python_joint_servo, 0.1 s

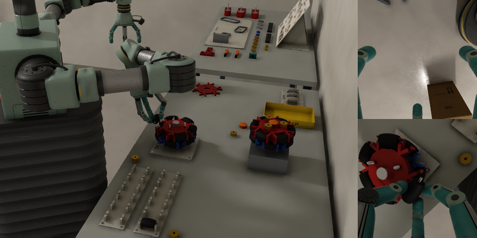R joints 93 9 -96 124 -143 123 95, 388 -17 948, 27 -16 -95, -87 37 -31, 22, tips 0 -25 147, 12 9 148, -13 9 148. L joints 111 82 -105 82 -128 119 -140, 397 610 999, 0 0 -100, -16 -99 0, 133, tips 0 75 147, 64 -37 147, -65 -37 146. Torso joints 360. Base. Camera 118 -1229 1651, 25 83 -50, 96 -27 2
right.servo_j([1.630, 0.162, -1.671, 2.156, -2.503, 2.144, 1.658])
right.gripper.move(0.022)
right.move_thumb(0.000, -0.025, 0.147)
right.move_index(0.012, 0.009, 0.148)
right.move_middle(-0.013, 0.009, 0.148)
left.servo_j([1.944, 1.430, -1.835, 1.427, -2.236, 2.072, -2.443])
left.gripper.move(0.133)
left.move_thumb(0.000, 0.075, 0.147)
left.move_index(0.064, -0.037, 0.147)
left.move_middle(-0.065, -0.037, 0.146)
torso.move(0.360)
base.move(0.000, 0.000, 0.000)

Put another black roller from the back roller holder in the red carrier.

right.servo_j([1.600, 0.101, -1.690, 2.068, -2.559, 2.151, 1.740])
right.gripper.move(0.007)
right.move_thumb(0.000, -0.011, 0.142)
right.move_index(0.006, 0.002, 0.144)
right.move_middle(-0.007, 0.001, 0.144)
left.servo_j([1.945, 1.430, -1.835, 1.429, -2.237, 2.073, -2.441])
left.move_middle(-0.065, -0.038, 0.146)
